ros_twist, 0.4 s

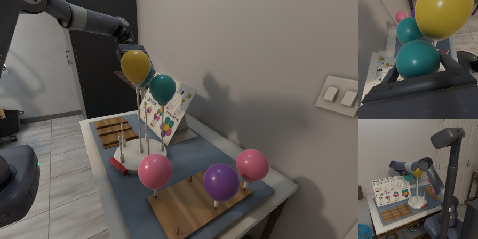R 577 122 1196, 13 -71 -69, -98 -21 3, 98. Base. Camera 321 -548 1340, 50 74 -45, 84 -54 5

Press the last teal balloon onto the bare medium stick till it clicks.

twist: {linear: {x: 0.016, y: -0.022, z: -0.014}, angular: {x: -0.03, y: -0.04, z: -0.06}}
gripper: {position: 0.092}
cmd_vel: {linear: {x: 0.000, y: 0.000}, angular: {z: 0.000}}
